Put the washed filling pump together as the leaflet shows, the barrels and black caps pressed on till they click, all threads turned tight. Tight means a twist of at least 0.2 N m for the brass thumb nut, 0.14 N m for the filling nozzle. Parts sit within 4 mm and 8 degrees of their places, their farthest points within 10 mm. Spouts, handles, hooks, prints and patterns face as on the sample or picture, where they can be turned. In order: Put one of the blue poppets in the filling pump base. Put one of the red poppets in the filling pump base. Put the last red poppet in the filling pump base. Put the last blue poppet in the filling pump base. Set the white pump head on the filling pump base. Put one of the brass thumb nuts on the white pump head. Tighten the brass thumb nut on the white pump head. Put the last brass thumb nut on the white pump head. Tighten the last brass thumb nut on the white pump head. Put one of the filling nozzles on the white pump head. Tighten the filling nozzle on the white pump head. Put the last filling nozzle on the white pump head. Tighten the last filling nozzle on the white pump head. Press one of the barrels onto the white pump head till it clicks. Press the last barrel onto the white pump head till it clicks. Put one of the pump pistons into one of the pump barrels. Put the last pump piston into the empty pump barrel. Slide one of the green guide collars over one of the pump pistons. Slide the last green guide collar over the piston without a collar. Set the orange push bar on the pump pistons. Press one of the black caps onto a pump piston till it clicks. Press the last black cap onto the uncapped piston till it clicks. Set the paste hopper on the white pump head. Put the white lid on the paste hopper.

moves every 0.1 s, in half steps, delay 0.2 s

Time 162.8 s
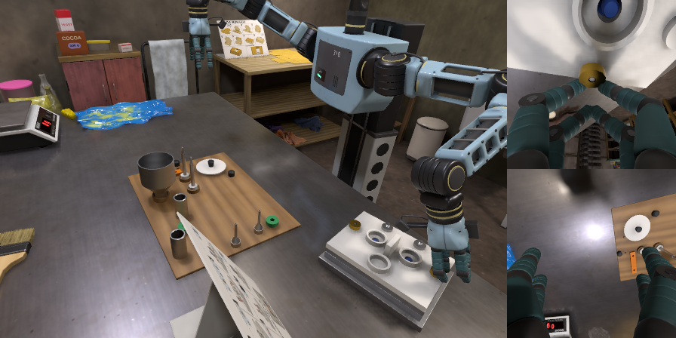C532 R457562521500600500534500406112t519434631i519566631m481566631r481434631e499521584 L606623353535590474559501581000t517506625i519498624m481496631r481505630e643548412

Lt501506505i500490508m500500501r500499501
L504502499t501513505i500480508m500487500r500512501
L502502500502498500500t500515504i500478507m500482500r500517500
L502498502500494500500
Lr500509500
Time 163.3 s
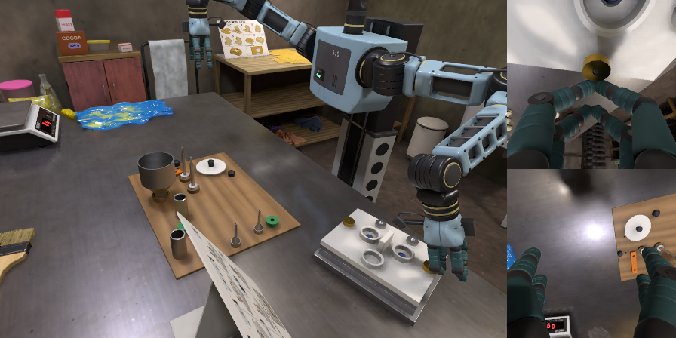C532 R457562521500600500533500406112t519434631i519566631m481566631r481434631e499521584 L605623354534590475559500581016t519518631i519485630m481487631r481514631e643548412

hold
hold
hold
L500500502
L500498502
L501488504500496500500
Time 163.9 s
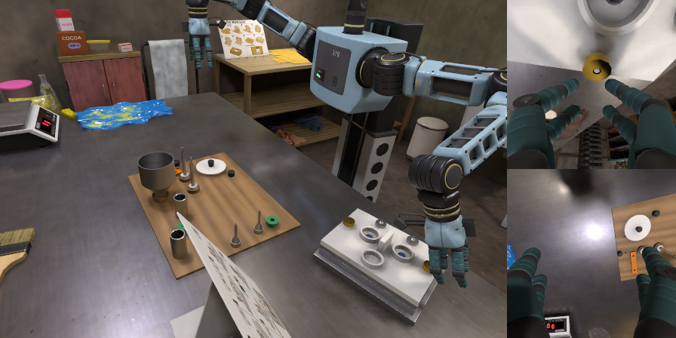C532 R457562521500600500533500406112t519434631i519566631m481566631r481434631e499521584 L606623354535590475557500582029t518523631i519478631m481478631r481522631e643548412

L503476504500488500500
L503476504500476500500
L503482506500464500500t500504500i500496500m500496500r500504500
L503490506500458500500
L503490506500454500500e482514484
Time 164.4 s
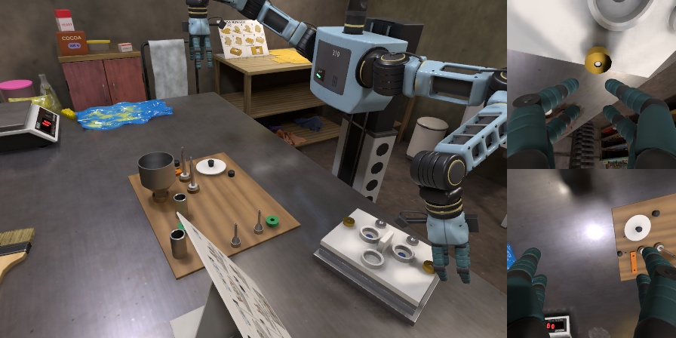C532 R457562521500600500533500406112t519434631i519566631m481566631r481434631e499521584 L606620354538590481543500590033t518525631i519476631m481476631r481524631e642548411

L503490506500454500500i500498500m500498500r500502500
L501490508500454500500
L501490508500456500500
L501492506500456500500
L501492506500456500500
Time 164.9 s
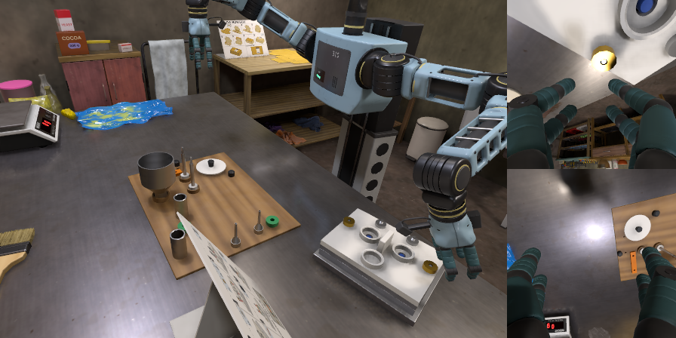C532 R457562521500600500534500406112t519434631i519566631m481566631r481434631e499521584 L606618356542590496510500600037t518527631i519474631m481474631r481526631e638550408

L501492506500454500500
L501492508500454500500
L501492508500456500500
L499492508500456500500
L499492506500456500500
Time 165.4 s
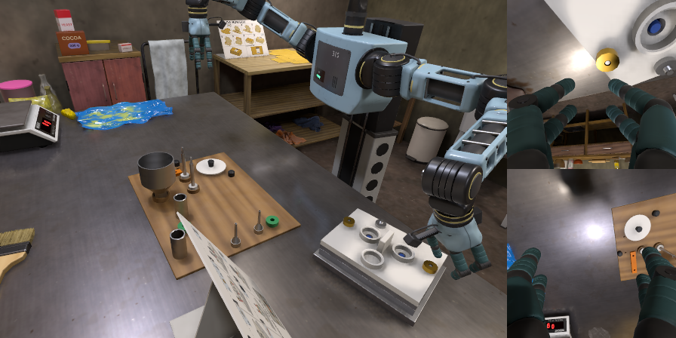C532 R457562521500600500533500406112t519434631i519566631m481566631r481434631e499521584 L606617357542590510478500598037t518527631i519474631m481474631r481527631e635551406

L499492506500454500500
L499492506500454500500
L499492508500454500500e493510495
L497492508500456500500
L497494506500456500500
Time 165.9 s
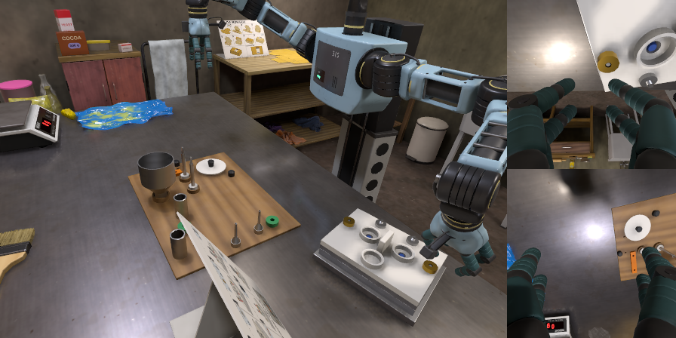C532 R457562521500600500533500406112t519434631i519566631m481566631r481434631e499521584 L605615358535590524445499584037t518527631i519474631m481474631r481527631e633551405

L497494506500456500500
L497494506500456500500
L497492506500456500500
L497494506500454500500
L497494506500454500500
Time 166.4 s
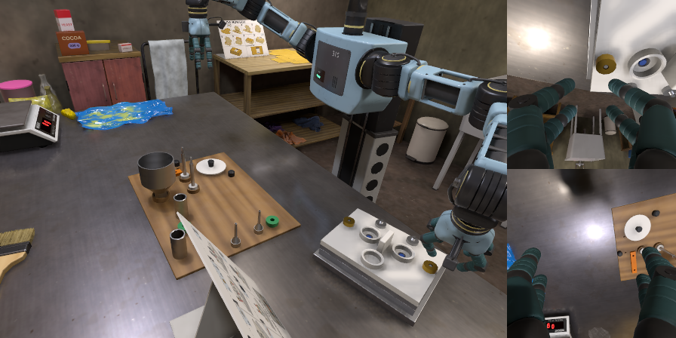C532 R457562521500600500533500406112t519434631i519566631m481566631r481434631e499521584 L604614359524590535418499558037t518527631i519474631m481474631r481527631e632552404

L497494506500454500500
L495494507500456500500
L495496507498456500500
L495496507498456500500
L495496507500456500500e511508505
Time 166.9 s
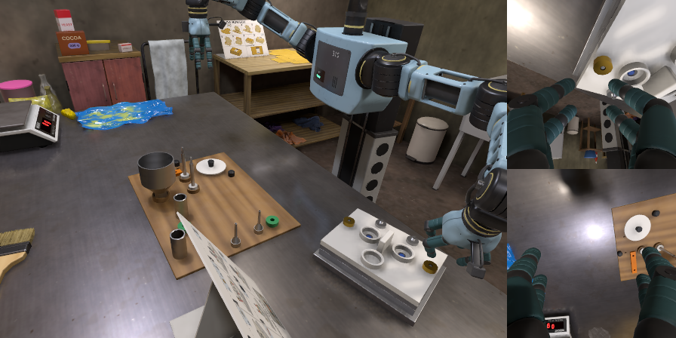C532 R457562521500600500533500406112t519434631i519566631m481566631r481434631e499521584 L603613360512590541404499529037t518527631i519474631m481474631r481527631e633552404

L495496507500454500500
L495498505500454500500
L495500505500454500500
L493500505500456500500
L493500507500456500500
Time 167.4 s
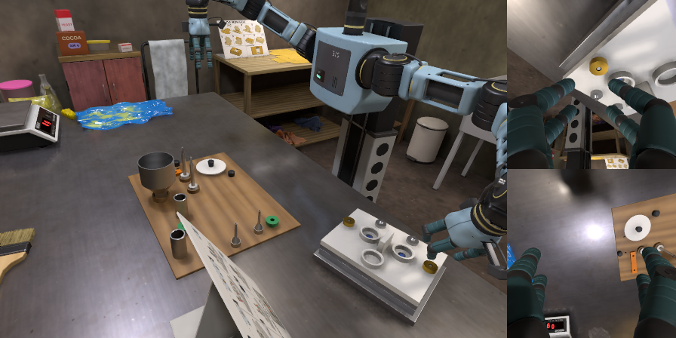C532 R457562521500600500533500406112t519434631i519566631m481566631r481434631e499521584 L601613361496590543400500490037t518527631i519474631m481474631r481527631e636553406

L493502507500456500500
L493502507500454500500
L493502505500454500500
L493502505500456500500
L493502505500456500500e523506517
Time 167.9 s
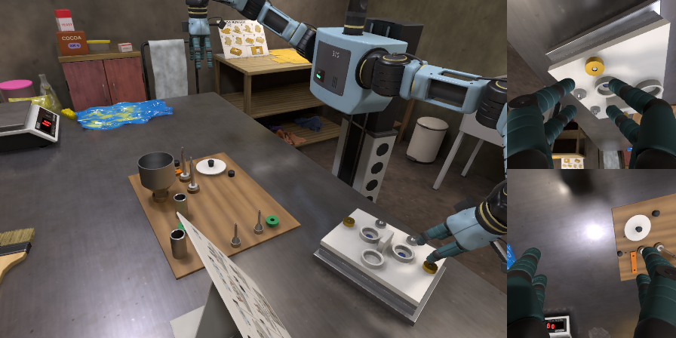C532 R457562521500600500533500406112t519434631i519566631m481566631r481434631e499521584 L599614362483590539408500460037t518527631i519474631m481474631r481527631e640552409

L495502505500456500500
L495502505498454502500
L495502505498454502500
L494502503500454500500
L494502503500456500500
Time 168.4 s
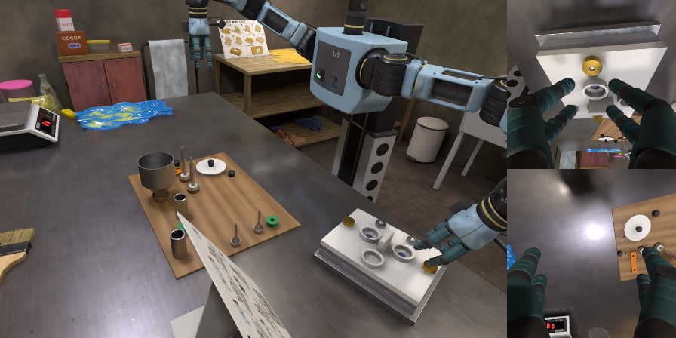C532 R457562521500600500533500406112t519434631i519566631m481566631r481434631e499521584 L596615362469590530430500428037t518527631i519474631m481474631r481527631e645553414

L496502503500462500500
L498502502500470500500
L500502502500480500500
hold
hold
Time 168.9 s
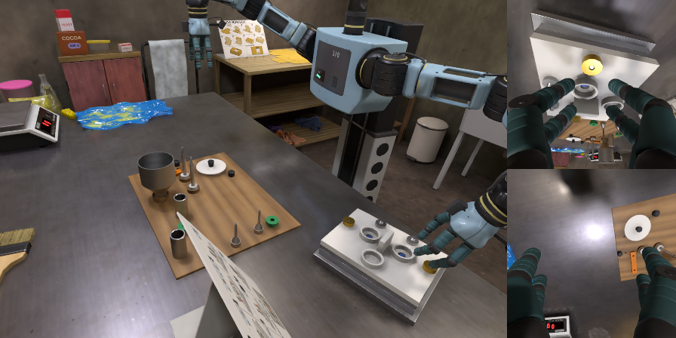C532 R457562521500600500533500406112t519434631i519566631m481566631r481434631e499521584 L595616362463591522450500413037t518527631i519474631m481474631r481527631e649552418

hold
L500512502e497508496
L500526502e497514496
L502536502
L502536502
L502524502
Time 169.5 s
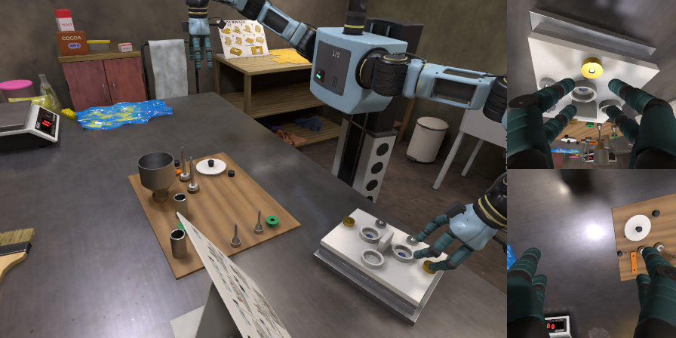C532 R457562521500600500533500406112t519434631i519566631m481566631r481434631e499521584 L595620362463590522450500413037t518527631i519474631m481474631r481527631e649554417

hold
hold
Lt500496500i500504500m500504500r500496500
Lt500492498i500512497m500512497r500488497
Lt500497500i500503500m500503500r500497500
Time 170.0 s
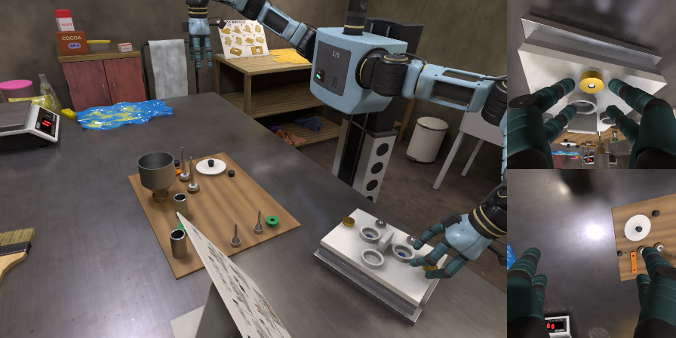C532 R457562521500600500533500406112t519434631i519566631m481566631r481434631e499521584 L596623362463590521450500413037t518527631i519474631m481474631r481526631e648554417

Lt500491497i500513496m500513496r500487496
Lt500501501i500498501m500497501r500503501
Li500497501
Lt500503501i500496501
hold
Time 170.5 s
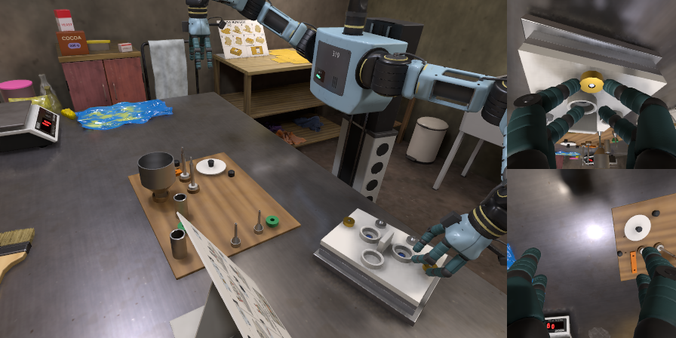C532 R457562521500600500533500406112t519434631i519566631m481566631r481434631e499521584 L596623362463591521450500413026t518521630i519479631m481482630r481518630e648554417

Li500499500
hold
L500498502500502500500t500499500i500501500
L501498504500512500500
L501498504500520500500
hold
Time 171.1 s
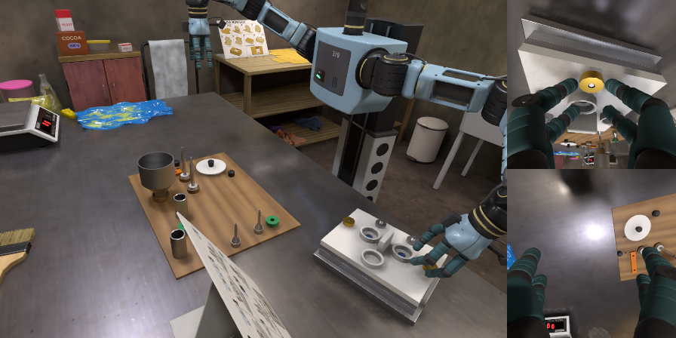C532 R457562521500600500533500406112t519434631i519566631m481566631r481434631e499521584 L596623362464591522448500414029t518523631i519477631m481478631r481522631e648554417

L503498504500508500500
hold
L502498502t500495500i500505500m500504500r500496500
hold
Lt500498500i500505500m500504500r500496500
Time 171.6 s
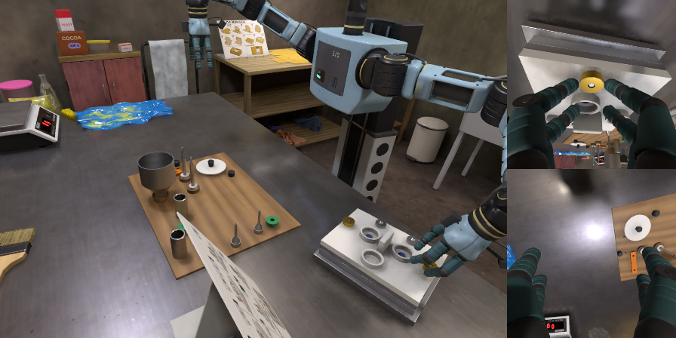C532 R457562521500600500533500406112t519434631i519566631m481566631r481434631e499521584 L596623362466591525442500418027t518521631i519478631m481478631r481522631e647554416

Lt500501499i500500499m500504500r500496500
Li500500499m500504500r500496500
Lm500504500r500496500
Lm500504500r500496500
Lt500501500m500504500r500496500
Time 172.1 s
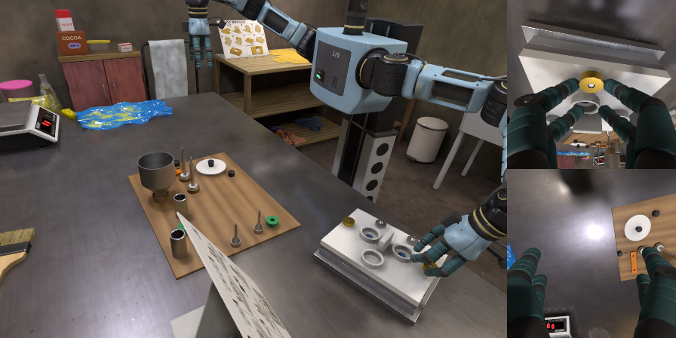C532 R457562521500600500533500406112t519434631i519566631m481566631r481434631e499521584 L596623362466591525442501418026t518521631i519479631m481485631r481515631e647554415

Lm500504500r500496500
Li500500501m500504500r500496500
Li500500501m500504500r500496500
Lt500501500i500501500m500504500r500496500
Li500500499m500504500r500496500
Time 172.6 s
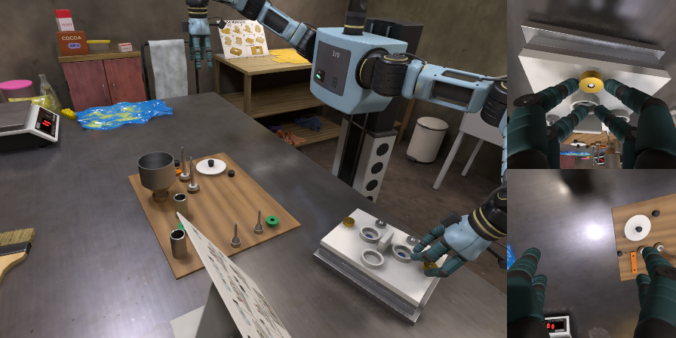C532 R457562521500600500533500406112t519434631i519566631m481566631r481434631e499521584 L596623362466591525442501418028t518522631i519478632m481491631r481509631e647554415

Lm500504500r500496500
Lt500495499i500511497m500508497r500492497
Lt500482494i500529488m500524485r500476485
Lt500472486i500542474m500537469r500463469
L500498502t500471484i500544469m500539465r500461465
L500498502498504500500i500544468m500539465r500461465
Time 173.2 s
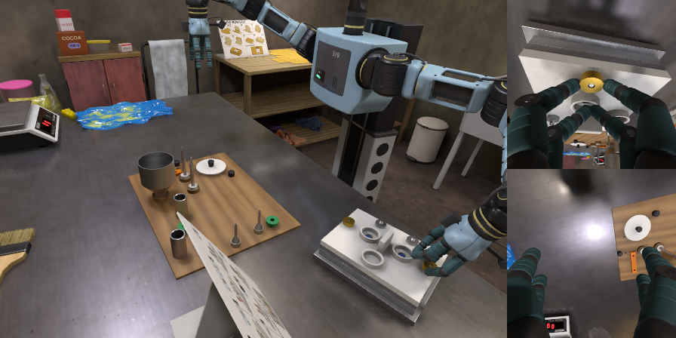C532 R457562521500600500533500406112t519434631i519566631m481566631r481434631e499521584 L596623362466590525442501418021t518519630i519482630m481495630r481505630e647554415

L503498504498518500500
L503498506498532500500
L503498506500542500500
L505498505500546500500
L505498503500538500500
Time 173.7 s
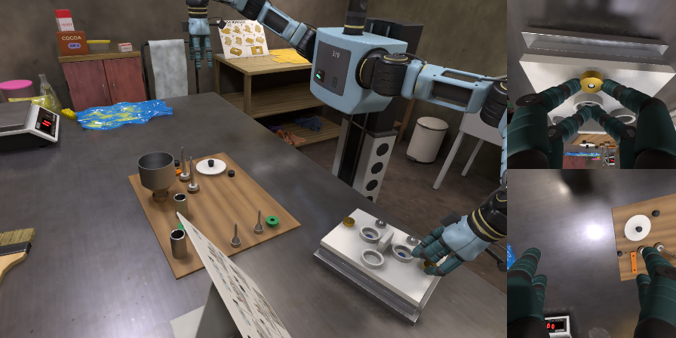C532 R457562521500600500533500406112t519434631i519566631m481566631r481434631e499521584 L596623363471591531428500430020t519518629i519481631m481495630r481505630e645554413

L500498502500486500500
hold
Lt500474486i500545467
hold
hold
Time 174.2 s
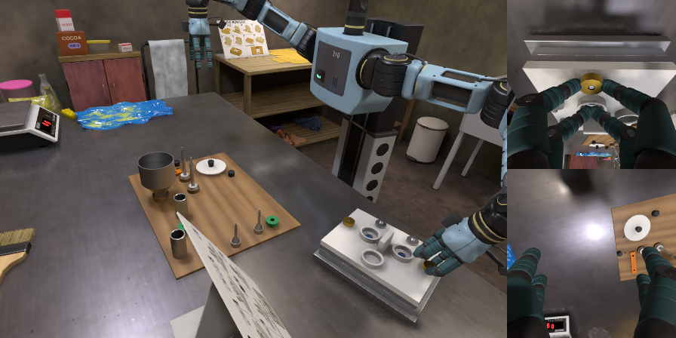C532 R457561521500600500534500406112t519434631i519566631m481566631r481434631e499521584 L597623362470591530430501429020t519518629i519482630m481495630r481505630e644553413

L497498506498508500500
L499498506498518500500
L499496506500526502500
L499498506500528502500
L499498506500530500500
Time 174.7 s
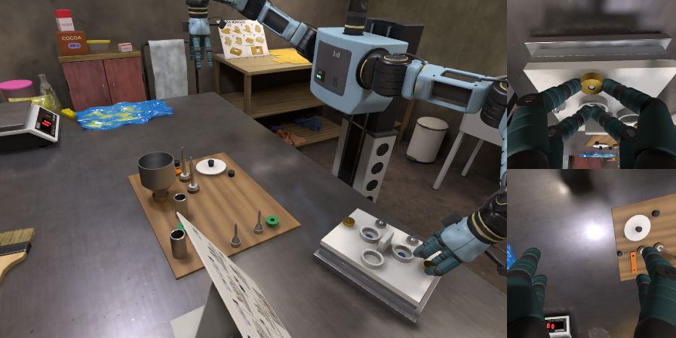C532 R457562521500600500533500406112t519434631i519566631m481566631r481434631e499522584 L597623362474591533422500437020t520518629i519482630m481495630r481505630e643553412

L499498506500530500500
L499498506500530500500e486506488
L499498506500530500500
L499498508500530500500
L499498508500530500500t498474487i501545467
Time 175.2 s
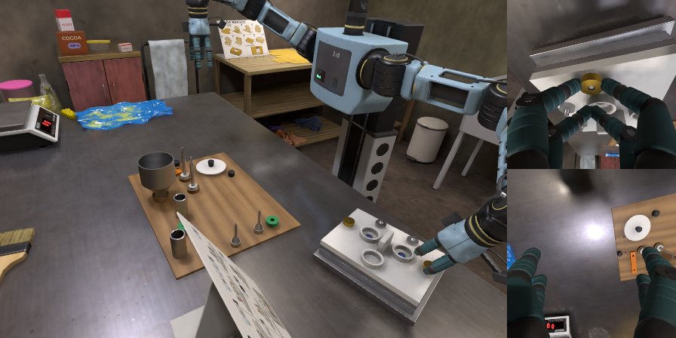C532 R457562521500600500534500406112t519434631i519566631m481566631r481434631e499522584 L597623362482591538411501455019t520517628i519482630m481495630r481505630e640554409

L499496508500522502500t498474488i501545468
Li501545467
L495496511i501542468
Li502541468
Li502541469
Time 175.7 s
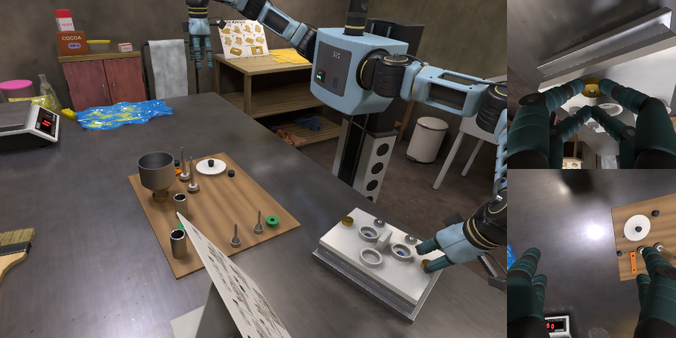C532 R457562521500600500533500406112t519434631i519566631m481566631r481434631e499522584 L598623362486591540406500466012t519514628i519486630m481495630r481505630e638554408

Lt499478488i500536473
Lt499485491i500527479
Lt500483490i500529478m500541464r500459464
Lt500510506i500489506m500498501r500502501
L501498504500500500500t500506506i500493506m500500501r500500501
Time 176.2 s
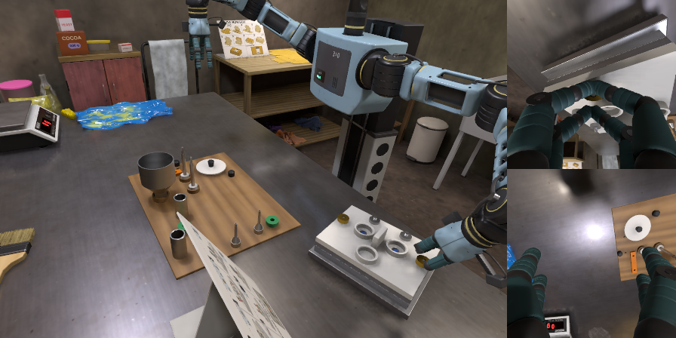C532 R457562521500600500533500406112t519434631i519566631m481566631r481434631e499522584 L598623363486591540406500466000t519507625i519497625m481496630r481505630e638554408

Li500494506m500501501r500499501
L503500504t500498501i500496504
Lt500496501i500501502
Lt500495500i500498500
Lt500501500i500496500m500495499r500504499
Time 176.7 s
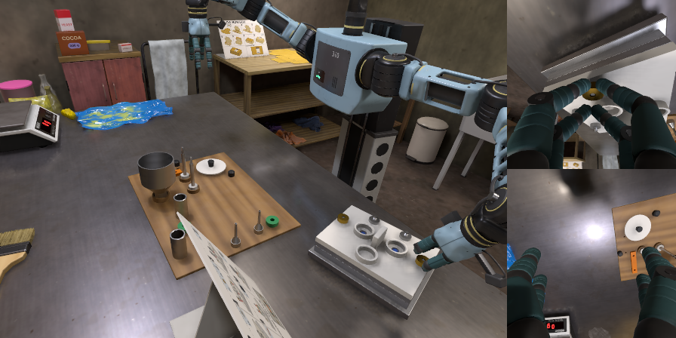C532 R457562521500600500533500406112t519434631i519566631m481566631r481434631e499522584 L597623363486591540406500466002t519510632i519492631m481493632r481507632e638554408

L501498504500498500500t500514499i500485500m500484499r500516499
L499498506500496500500t500517499i500487500
Lt500511500
L499498504500496500500t500502500
hold
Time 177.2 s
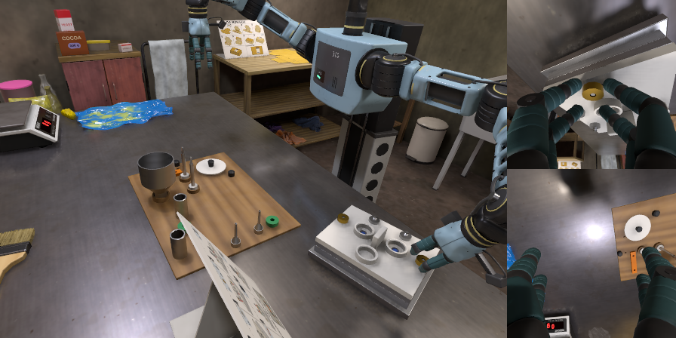C532 R457562521500600500533500406112t519434631i519566631m481566631r481434631e499522584 L597623363485591540406500465029t519524631i519479631m481479631r481521631e638554408

hold
hold
L500482502
L500466502500496500500
L499466504500486500500
L497476506500476500500
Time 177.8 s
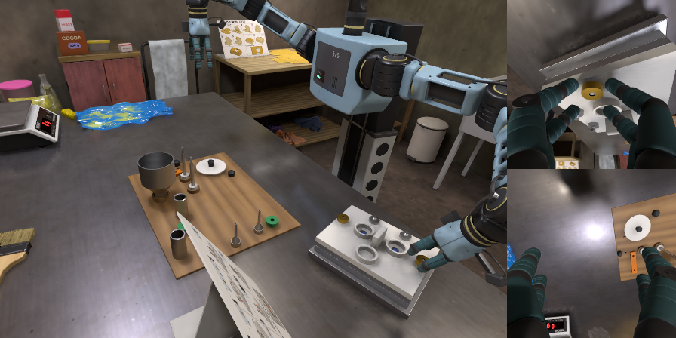C532 R457562521500600500533500406112t519434631i519566631m481566631r481434631e499522584 L597622363485591540407500463029t519523631i519477631m481477631r481523631e639554409

L495486507500466502500
L495490509500462502500t500504500i500496500m500496500r500504500
L495490509500460500500
L493490509500460500500e525502523
L493490509498458500500
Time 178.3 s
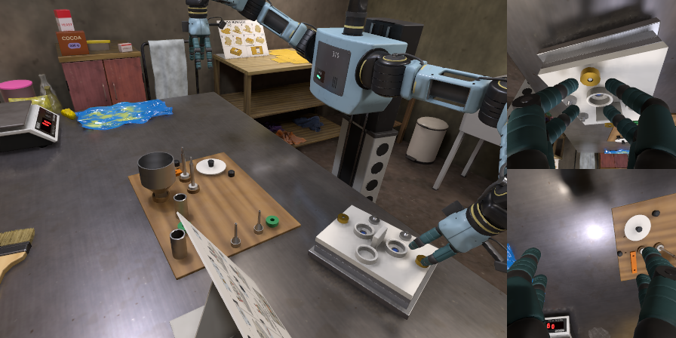C532 R457562521500600500533500406112t519434631i519566631m481566631r481434631e499522584 L596617364476591535417500444033t519525631i519476631m481476631r481524631e644552412

L493492509498458502500
L495492509500460502500
L495494509500460500500
L497498506500466500500
L499500504500472500500
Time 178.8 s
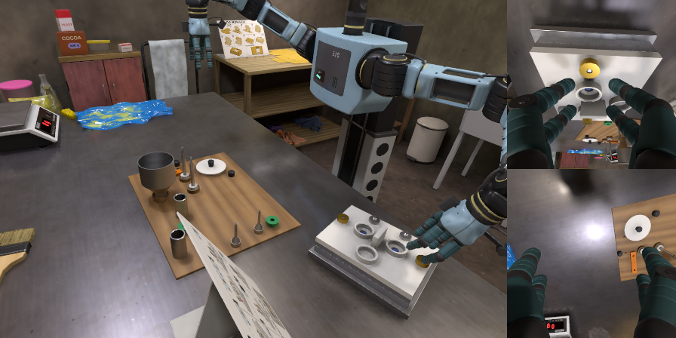C532 R457562521500600500533500406112t519434631i519566631m481566631r481434631e499521584 L594616365466591526439500421037t519527631i519474631m481473631r481527631e649552418

hold
hold
hold
hold
L501512504
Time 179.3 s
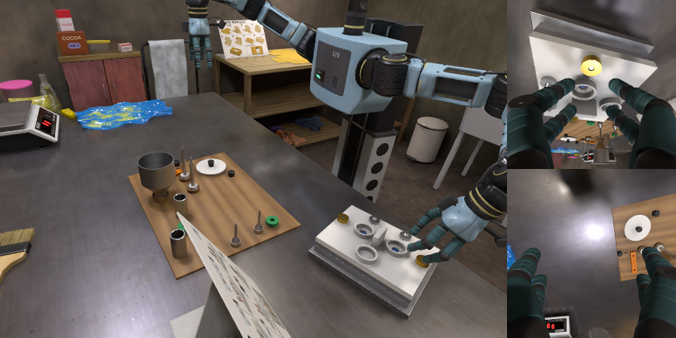C532 R457562521500600500533500406112t519434631i519566631m481566631r481434631e499521584 L593616365463591520452500412037t519527631i519474631m481473631r481527631e651551420

L501526504500498500500
L501536504
L502538502e497514496
L502526502
hold
hold
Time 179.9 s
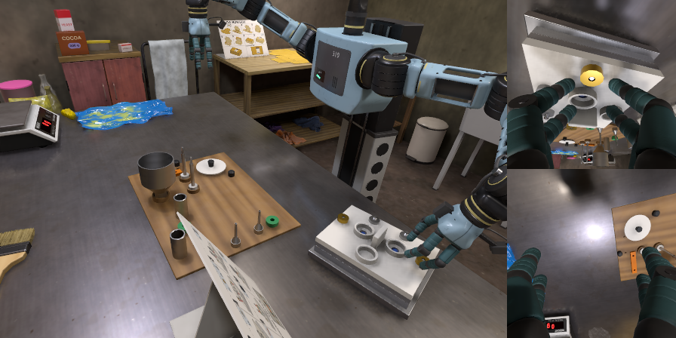C532 R457562521500600500533500406112t519434631i519566631m481566631r481434631e499522584 L593622366463591520452500412037t519527631i519474631m481473631r481527631e650553419

Lt500496500i500504500m500504500r500496500
Lt500492498i500512497m500512497r500488497
Lt500496500i500503500m500503500r500497500
Lt500491498i500514496m500514496r500486496
Lt500501501i500498501m500497501r500503501
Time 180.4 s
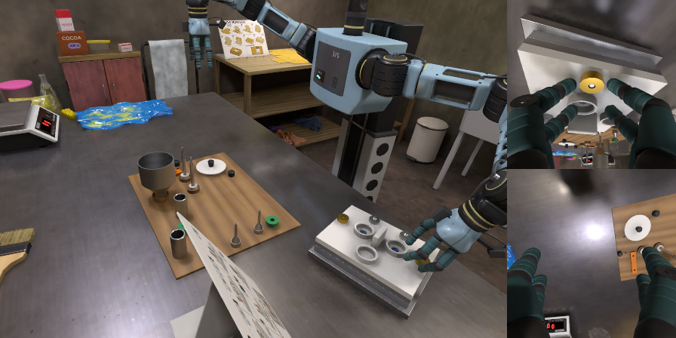C532 R457562521500600500533500406112t519434631i519566631m481566631r481434631e499522584 L593623366463591520452500412026t519522630i519479630m481480630r481521630e650553419

Lt500502501i500497501
Lt500503501i500496501
hold
Li500499500
Lt500499500
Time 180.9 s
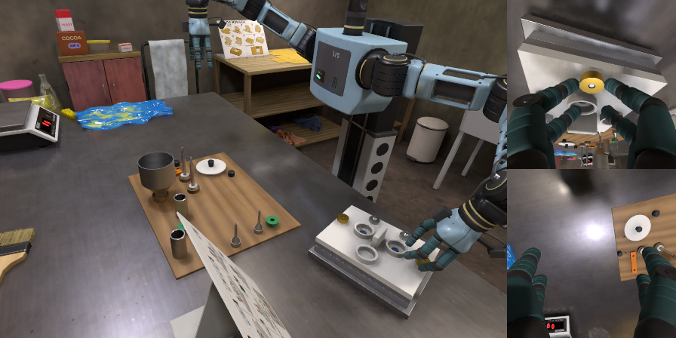C532 R457562521500600500533500406112t519434631i519566631m481566631r481434631e499522584 L593623366463591520452500412030t519523631i519477631m481478631r481522631e650553419

L500498502500502500500t500499500i500501500
L501498504500514500500
L503498504500524500500
L503498504500522500500
hold
hold
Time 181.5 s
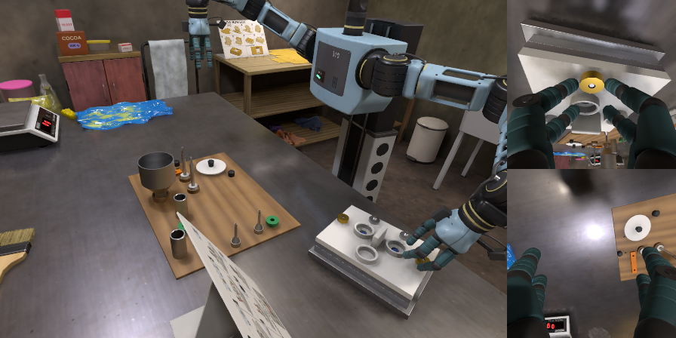C532 R457562521500600500533500406112t519434631i519566631m481566631r481434631e499522584 L594623366466591524443500418028t519522631i519478631m481478631r481522631e649553417

Lt500494500i500505500m500505500r500495500
hold
Lt500497500i500505500
Lt500500499i500499500m500505500r500495500
Li500500499m500505500
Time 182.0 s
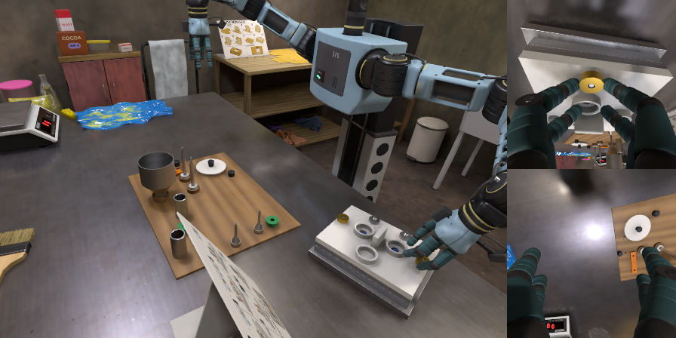C532 R457562521500600500533500406112t519434631i519566631m481566631r481434631e499522584 L594623366466591525442500418024t519520632i519480632m481482631r481518631e649553417

Lr500495500
Lm500505500r500495500
Lm500505500r500495500
Lm500505500r500495500
Lm500505500r500495500
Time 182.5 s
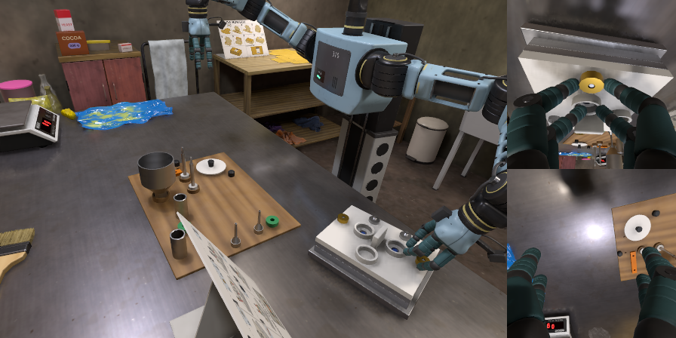C532 R457562521500600500533500406112t519434631i519566631m481566631r481434631e499522584 L594623366466591525442500418026t519521631i519479631m481488631r481512631e649553417

Li500499500m500505500r500495500
Lm500505500r500495500
Lt500488496i500518494m500516492r500484492
Lt500476489i500535482m500531478r500469478
L501498504498502500500t500469482i500544469m500540463r500460463
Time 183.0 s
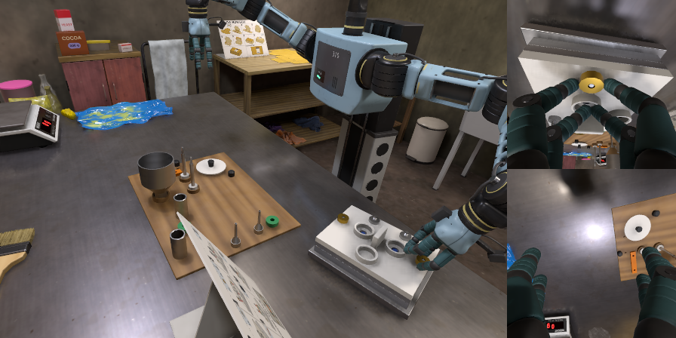C532 R457562521500600500533500406112t519434631i519566631m481566631r481434631e499522584 L594623366466591525442500418023t519520631i519480631m481494631r481506631e649553417

L503498504498516500500i500543470m500538465r500462465
L503496506500530500500t500470484i500544470m500539465r500461465
L505496505500540500500
L505498505500544500500
L507498505500546500500
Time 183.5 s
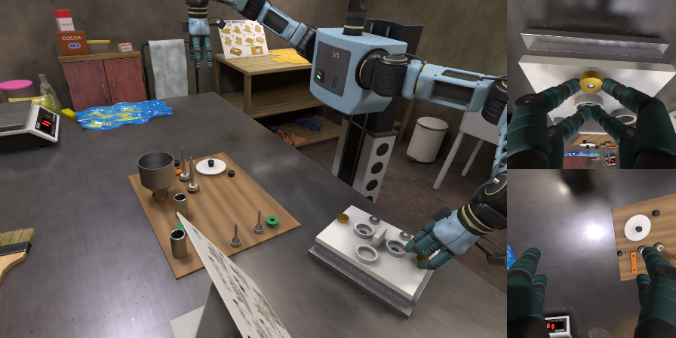C532 R457562521500600500533500406112t519434631i519566631m481566631r481434631e499522584 L594623366469591529431500427020t520517629i519481631m481496630r481505630e647553415

L502498502500494500500
Lt498471484i500545468
L504498497
hold
hold
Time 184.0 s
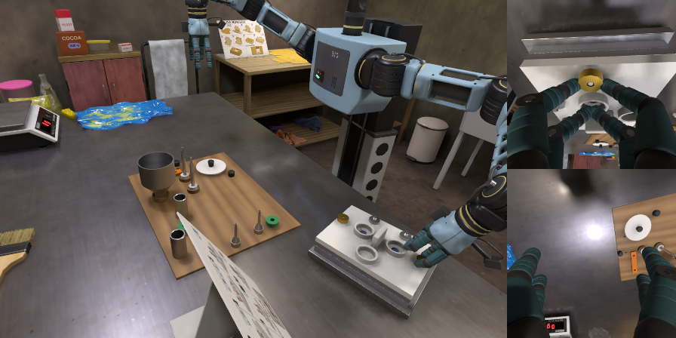C532 R457562521500600500533500406112t519434631i519566631m481566631r481434631e499522584 L593623367471590531428500431020t518517629i519481631m481496630r481505630e646553414

L504498501498508500500
L506498501498520500500
L506498503498526500500
L508498501500528500500
L508498501500530500500
